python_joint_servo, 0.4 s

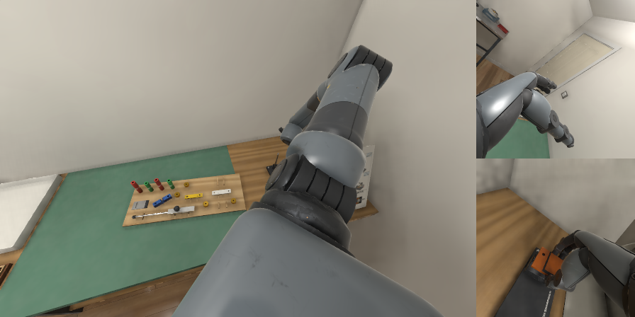R joints 20 111 -89 83 -94 45 -51, 137 -715 924, 1 -1 -100, -71 -71 0, 45, tips 17 17 123, 26 78 125, 6 79 124, -14 43 56. L joints -47 81 69 136 -122 33 -39, 486 276 1418, 74 -67 -2, -66 -74 11, 96, tips 17 13 122, 29 -106 123, 6 -107 125, -18 -107 121. Torso joints 794. Base. Head -57 48. Camera 94 -67 1548, 37 -56 -74, -83 -55 0
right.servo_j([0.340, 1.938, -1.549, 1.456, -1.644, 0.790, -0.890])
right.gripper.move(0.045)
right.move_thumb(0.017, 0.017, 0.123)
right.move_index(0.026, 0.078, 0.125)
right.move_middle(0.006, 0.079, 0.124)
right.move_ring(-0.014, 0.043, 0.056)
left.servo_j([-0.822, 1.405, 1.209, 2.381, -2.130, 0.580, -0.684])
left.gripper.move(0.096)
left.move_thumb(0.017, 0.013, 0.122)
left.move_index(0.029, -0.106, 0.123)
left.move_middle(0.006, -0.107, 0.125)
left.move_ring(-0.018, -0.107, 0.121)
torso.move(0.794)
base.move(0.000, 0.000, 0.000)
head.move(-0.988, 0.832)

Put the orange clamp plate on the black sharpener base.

right.servo_j([0.334, 1.931, -1.553, 1.455, -1.646, 0.770, -0.889])
right.gripper.move(0.030)
right.move_thumb(0.020, 0.035, 0.120)
right.move_index(0.025, 0.064, 0.123)
right.move_middle(0.006, 0.075, 0.123)
right.move_ring(-0.013, 0.043, 0.056)
head.move(-0.986, 0.831)
